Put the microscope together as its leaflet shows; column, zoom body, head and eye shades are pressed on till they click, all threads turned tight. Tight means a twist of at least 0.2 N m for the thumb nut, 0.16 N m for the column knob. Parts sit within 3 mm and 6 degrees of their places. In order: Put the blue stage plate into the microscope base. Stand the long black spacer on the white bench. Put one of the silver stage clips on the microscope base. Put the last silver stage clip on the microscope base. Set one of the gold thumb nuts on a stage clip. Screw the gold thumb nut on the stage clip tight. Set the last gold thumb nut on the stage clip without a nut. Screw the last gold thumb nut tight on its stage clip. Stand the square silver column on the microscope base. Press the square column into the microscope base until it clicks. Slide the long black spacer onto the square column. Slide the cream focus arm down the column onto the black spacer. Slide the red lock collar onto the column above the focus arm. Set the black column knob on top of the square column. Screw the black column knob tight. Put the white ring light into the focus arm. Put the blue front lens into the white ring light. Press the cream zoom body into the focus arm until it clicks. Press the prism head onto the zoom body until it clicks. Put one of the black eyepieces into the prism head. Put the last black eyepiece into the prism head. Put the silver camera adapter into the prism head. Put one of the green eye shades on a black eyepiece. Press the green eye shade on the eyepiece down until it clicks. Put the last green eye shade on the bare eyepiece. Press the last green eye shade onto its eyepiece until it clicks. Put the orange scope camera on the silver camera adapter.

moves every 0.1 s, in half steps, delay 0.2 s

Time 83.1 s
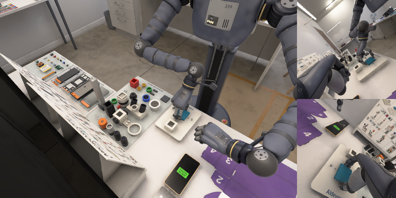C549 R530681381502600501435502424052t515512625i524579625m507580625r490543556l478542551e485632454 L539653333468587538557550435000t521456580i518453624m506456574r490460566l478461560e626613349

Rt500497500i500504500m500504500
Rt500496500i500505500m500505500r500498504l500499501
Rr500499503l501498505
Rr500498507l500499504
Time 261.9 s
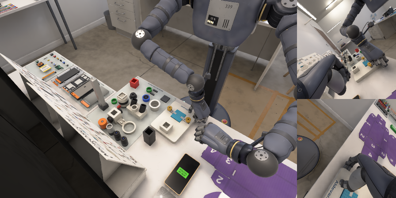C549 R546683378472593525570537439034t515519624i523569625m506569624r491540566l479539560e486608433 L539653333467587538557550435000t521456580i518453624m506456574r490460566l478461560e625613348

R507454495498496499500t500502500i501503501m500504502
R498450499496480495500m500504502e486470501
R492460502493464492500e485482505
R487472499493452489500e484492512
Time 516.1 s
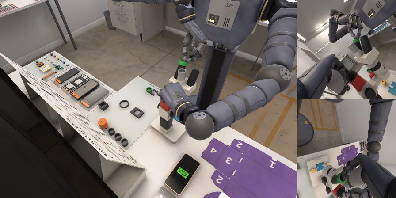C549 R531609393465585461593526473000t514539623i523546623m505548623r490541560l478540555e461565462 L510625359473581553521558421000t521456580i516445626m506456574r490460566l478461560e591602353

R500492504t500496501i502509503m500507502r500500502l501499501 L499508509
R502494504503502499500t499484501i502517502m501517501l501499503 L499504509i501509497
R502496501508502498500t499478501i500522501m501523501r500500502l500499504 L501504505
R498498499512502495500t500482500i499518499m500519499r500500502 L503504502i501504498
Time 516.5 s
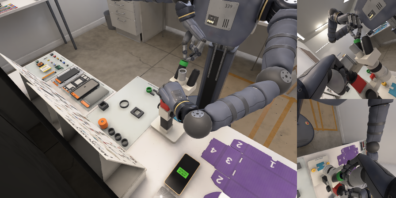C549 R530607394465586462593526473001t515538623i525555626m506553626r490541561l479540556e461564462 L509625360475581553521558421000t521456580i517451625m506456574r490460566l478461560e592603353

R498500499512502495500m500510500r500500502
R498502499512504495500t501497500r500500502 Li500502499
R498502499512504495500i499501500r500500502
R498504499511504497500
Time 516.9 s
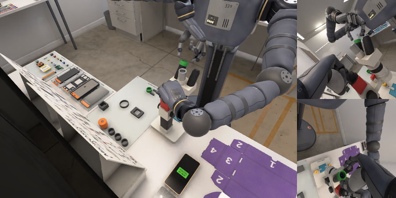C549 R530606394467589470593526474042t514518624i525575626m506574625r490541564l478539559e462563461 L509624360475581552521557421000t521456580i518453624m506456574r490460566l478461560e592603353

R498504499508502498500i499499500 Li500501499
Rt500501501 Li500500499
R501504498
Li500499500
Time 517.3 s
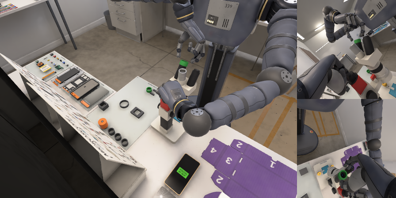C549 R529607394468592477593525474042t515518624i524575626m506575626r490541565l478539559e462564460 L509624360475581552521557421000t521456580i517453624m506456574r490460566l478461560e592603353

R501506498t500501500
R500508500 Li499498500
R498510499 Li499497500
R498512496
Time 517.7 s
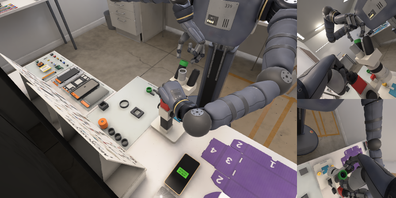C549 R529607393468592477593525474041t515519625i524575626m506575626r490541565l478539559e462564460 L509625360475581552521557421000t521456580i517452624m506456574r490460566l478461560e592603353

R496514495 Li499497500
R498514496 Li499496500
hold
hold
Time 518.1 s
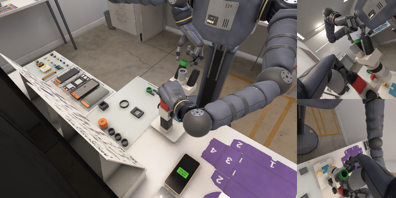C549 R528609392468592477593526474040t515519625i524575626m506575626r490541565l478539559e462565460 L509625360475581552521557421000t521456580i517451625m506456574r490460566l478461560e592603353

R502502501t500505500i500495500m500495500 Li499496500
Rt500506500i500494500m500494500
Ri500494500m500494500
Rt500505500i500494500m500494500 Li499496501
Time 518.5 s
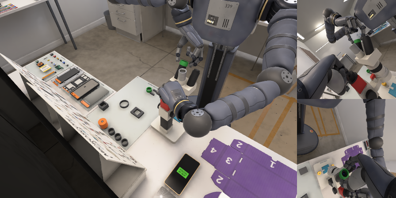C549 R528610392468592477593525474036t515521625i524572626m506572626r490541565l478539559e462566460 L509625360475581552521557421000t521456580i517451625m506456574r490460566l478461560e592603353

Rt500501500i500494500m500494500
Ri500499500m500494500 Li499495501
Rt501507498i499497499m500497498 Li499495501
Rt501518496i499494498m500495497r500500498l501500498
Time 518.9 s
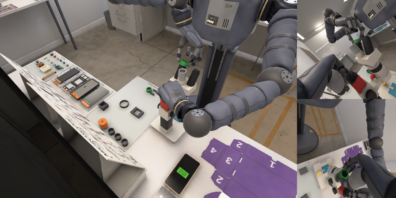C549 R528610392468592477593525474028t515524625i524567626m506566626r490541565l478539559e462566460 L509625360475581552521557421000t521456580i517450625m506456574r490460566l478461560e592603353

Rt502523493i499490497m500492496r500500497
Rl501501497
Rt502521494i498488497m499490496r500500497
Rt502521494m499489496r500500497l500500498
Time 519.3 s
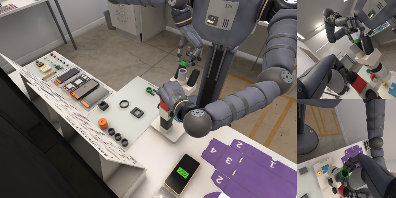C549 R528610392468592477593526474025t515526624i524567626m506566625r490541563l479539557e462566460 L509625360475581552521557421000t521456580i517450625m506456574r490460566l478461560e592603353

Rl500500498
Rt502522493i498488496r500500497l500500498
Rt502523493l500501498
R504496505i499487496r500501497l500501498
R505492507l500501498
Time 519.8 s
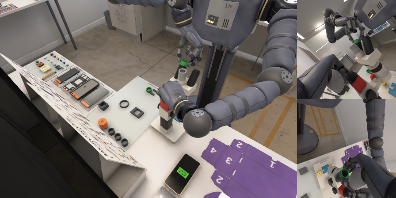C549 R528610392468592477593526474024t515526624i524566626m506565625r490541560l479540554e462566460 L509625360475581552521557421000t521456580i517450625m506456574r490460566l478461560e592603353

R507490508
R506492506r499501499l500501499e503490499
R504494505e501494498 Le484490504
hold
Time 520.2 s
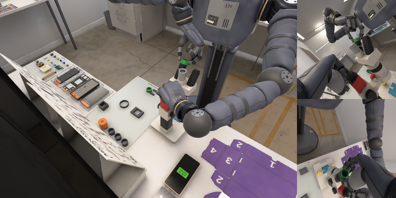C549 R529609393468592477593525473024t515526624i525566625m506565625r491541557l478541552e462565460 L509625360475581552521557421000t521456580i517450625m506456574r490460566l478461560e592603353

hold
hold
hold
R498512496 L501496505
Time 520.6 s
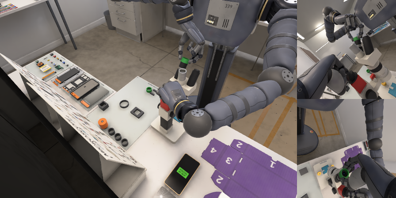C549 R529608393468592477593526474024t515526624i525566625m506565625r490542557l478542551e462563460 L509625360475581552521557421000t521456580i517450625m506456574r490460566l478461560e593602352

R492522493t502518495i498491497m500492497r500501499 L502490508
R496518495t501506499i499497499m500497499
R500506500t500499500i500501500m500501500r500499500 Li500501500
Rt500498500i500502500m500502500r500499500 Li500502499
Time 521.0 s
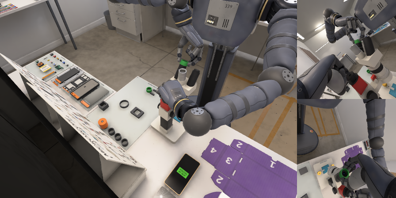C549 R528610392468592477593525474024t515526624i525566625m506565625r490543556l478542551e462565460 L509623360475582552521557421000t521456580i517450625m506456574r490460566l478461560e593602352

Rt500497500i500503500m500503500 L503500502
Rt500497500i500504500m500504500
Rt500493500i500507500m500508500r500499502l501498503 Li500502500
Rt500495500r500499506l500499503 Li500503499
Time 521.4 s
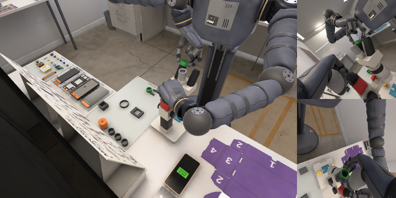C549 R528610392468592477593526474031t515523624i525569625m506568625r490542556l478542551e462565460 L509623360475582552521557421000t521456580i517452624m506456574r490460566l478461560e593602352

Rt500497500i499503500l500498505 Li500502500
Ri499501500l500499503 Li500499500
Rr500500502
Rr500500502l501500502
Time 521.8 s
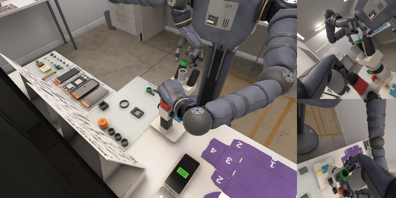C549 R528610392468592477593525474042t514518624i524575625m506575625r490541562l478540556e462565460 L509623360475582552521557421000t521456580i517454624m506456574r490460566l478461560e593602352

Rr500500502 Li500499501
Rr500500502
Rr500500502l500500502
R504498505i500501500m501501500
R511476513
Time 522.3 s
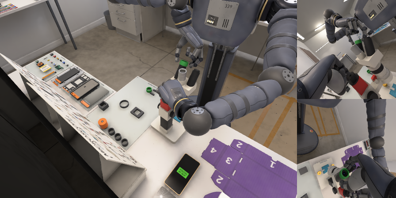C549 R528610392468592477593525474043t514518624i524575625m506575625r490541564l479540558e462565460 L509623360475582552521557421000t521456580i517452625m506456574r490460566l478461560e593602352

R515458525500496500500
R504464541502486497500
R481490556506476494500
R460534557507470492500
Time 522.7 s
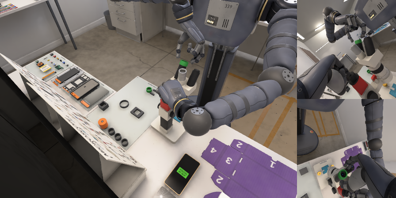C549 R529606394468592476593525475043t514518624i524576625m507576626r490541566l478539560e462563460 L509623360475582552521557421000t521456580i517452625m506456574r490460566l478461560e593602352

R448572549507466492500e473568563
R447592543510460492500e481572552
R451594541511454493500e487568539
R455594538514450492500e496558523
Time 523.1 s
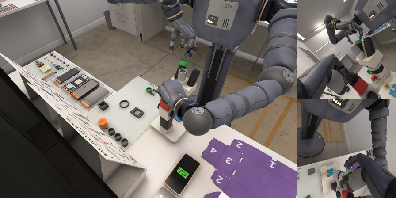C549 R522611405478594475598521495043t514518624i524576625m507576626r490541566l478539560e457571472 L509623360475582552521557421000t521456580i517452625m506456574r490460566l478461560e593602352

R453592537516446493500 Le484496504
R449588535515444495500
R451590536515444497500
R455594538517446498500
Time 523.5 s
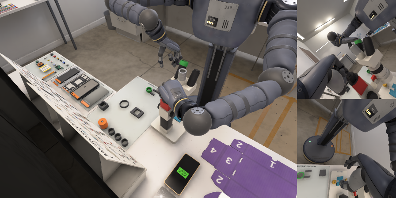C549 R512631413493597479594514532043t514518624i524576625m507576626r490541566l478539560e455583480 L509623360475582552521557421000t521456580i517452625m506456574r490460566l478461560e593602352

R454592536516450500500
R455594534513454501500
R457594535512458503500
R456594537511462504500
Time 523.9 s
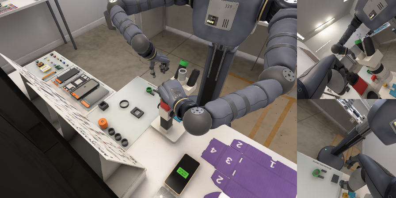C549 R501650420501599490574506567043t514518624i524576625m507576626r490541566l478539560e456592479 L509623360475582552521557421000t521456580i517452625m506456574r490460566l478461560e593601352

R459592534509468505500e509526480
R471580525505476503500
R482562515503484502500
R493536508
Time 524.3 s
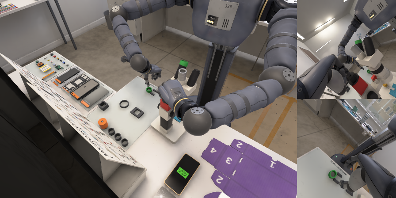C549 R492670428501600498553501585043t514518624i524576625m507576626r490541566l478539560e458599477 L509623360475582552521557421000t521456580i517452625m506456574r490460566l478461560e593601352

hold
hold
hold
hold
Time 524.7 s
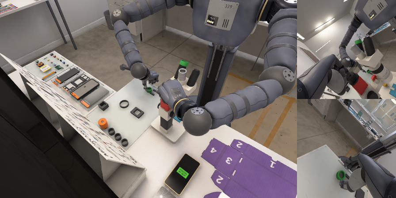C549 R489679429501600500546500589043t514518624i524576625m507576626r490541566l478539560e459602475 L509623360475582552521557421000t521456580i517452625m506456574r490460566l478461560e593601352

R502514501
R502528501t501505500i500496500m500495500
R502534504i500495500
R501528503t500505500i500495500m500495500
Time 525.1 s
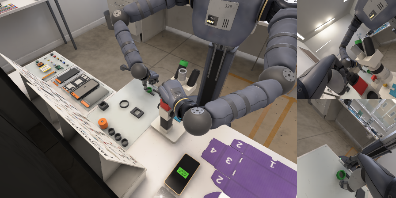C549 R489680429501600500547500588043t514518624i524576625m507576626r490541566l478539560e459602475 L509623360475582552521557421000t521456580i517452625m506456574r490460566l478461560e593601352

R502516501t500505500i500495500m500494500
Rt500504500i500495500m500494500
Rt500504500i500495500m500494500
Rt500500499i500495500m500499500
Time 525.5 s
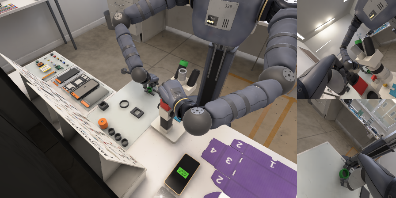C549 R489685429501600500547500588030t515524625i524569625m507569626r490541566l478539560e460605474 L509623360475582552521557421000t521456580i517452625m506456574r490460566l478461560e593601352

Rt500504499i500499500m500498499
Rt501512498i499497499m499495498r500500498l501500498
Rt502518496i499495498m499493497r500500497
Rt501513497m499494498l501500497
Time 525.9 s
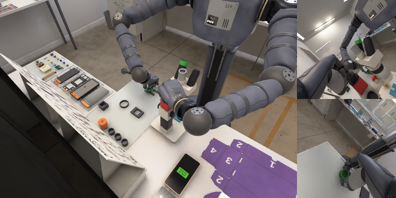C549 R489685429501600500547500588028t515524624i524567626m507567626r490541566l478539560e460605474 L509623360475582552521557421000t521456580i517452625m506456574r490460566l478461560e593601352

Rt501512497i499493498m500493498r500500497
Rt500512497r500500497l500500498
R501496503t500513497m500492498l500500498
R501468503497502501500r500500497l500500498
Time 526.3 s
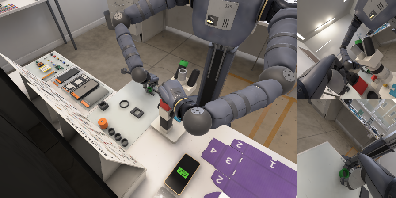C549 R489685429501600500547500588025t515526624i524567625m506566626r490540562l479540556e460605474 L509623360475582552521557421000t521456580i517452625m506456574r490460566l478461560e593601352

R503434502496506500500
R502408504494514499500r500501497l500501498e485458521
R502394504493520496500t501515496i499492498m500492497l500501498e484448528
R501388503490522497500t501516495m500491496r500501498l500501498e486452536
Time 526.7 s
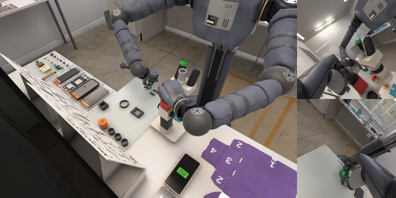C549 R489675429501600498549502587025t515526624i524567625m506566626r490540559l479540554e458602477 L509623360475582552521557421000t521456580i517452625m506456574r490460566l478461560e593601352

R501386503490524497500t501518495i499491498r500501498l500501498e489458538
R507388500489528496500e494462531
R516390493488530497500r499501499l500501499e495460525
R529396482485532498500r499501499e497466512
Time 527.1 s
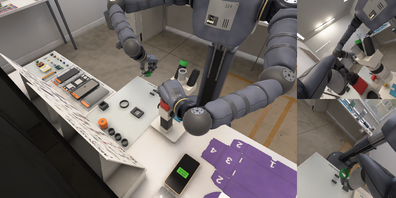C549 R489651429502600491564506577025t515526624i524566625m506566625r490542556l478541551e455591486 L509623360475582552521557421000t521456580i517452625m506456574r490460566l478461560e593601352

R541402473484536500500e498470503
R554412462484538500500e498470487
R564422454483538502500e498472471
R572432447482538503500e501470459
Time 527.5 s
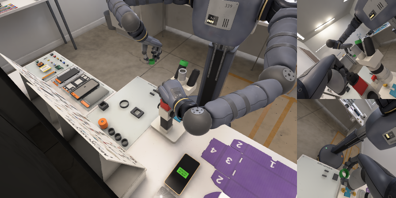C549 R496629425499598479581513558025t515526624i524566625m506566625r490543556l478542551e454583492 L509623360475582552521557421000t521456580i517452625m506456574r490460566l478461560e593601352

R577438443482540503500
R581444441484538504500
R584446440484536507500
R584446440484534507500e519452416
